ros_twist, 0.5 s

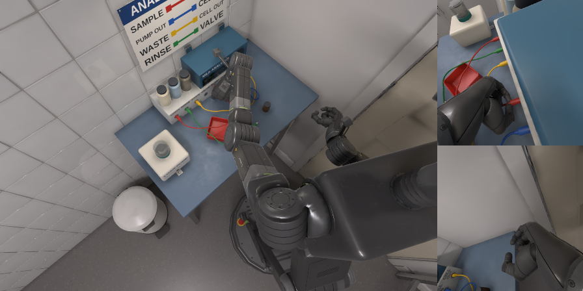R 358 -139 131, 87 31 -39, 26 -95 -18, 10, tips 17 30 106, 17 65 108, 7 44 74, -10 41 65, -22 39 59. L 602 185 29, 41 -12 -90, 52 -78 34, 0, tips 14 -39 105, 19 -54 109, 7 -45 63, -10 -43 56, -22 -42 51. Base. Camera -9 366 958, 36 -11 -93, -26 -96 1

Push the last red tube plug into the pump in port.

right_twist: {linear: {x: 0.004, y: 0.001, z: -0.001}, angular: {x: 0.00, y: 0.00, z: 0.00}}
right_gripper: {position: 0.010}
right_thumb: {thumb_x: 0.000, thumb_y: 0.000, thumb_z: 0.000}
right_index: {index_x: 0.000, index_y: 0.000, index_z: 0.000}
right_middle: {middle_x: 0.000, middle_y: 0.000, middle_z: 0.000}
right_ring: {ring_x: 0.000, ring_y: 0.000, ring_z: 0.000}
right_little: {little_x: 0.000, little_y: 0.000, little_z: 0.000}
left_twist: {linear: {x: -0.026, y: -0.012, z: -0.014}, angular: {x: 0.00, y: 0.00, z: 0.00}}
left_gripper: {position: 0.000}
left_thumb: {thumb_x: 0.000, thumb_y: 0.000, thumb_z: 0.000}
left_index: {index_x: 0.000, index_y: 0.000, index_z: 0.000}
left_middle: {middle_x: 0.000, middle_y: 0.000, middle_z: 0.000}
left_ring: {ring_x: 0.000, ring_y: 0.000, ring_z: 0.000}
left_little: {little_x: 0.000, little_y: 0.000, little_z: 0.000}
cmd_vel: {linear: {x: 0.001, y: 0.000}, angular: {z: 0.001}}
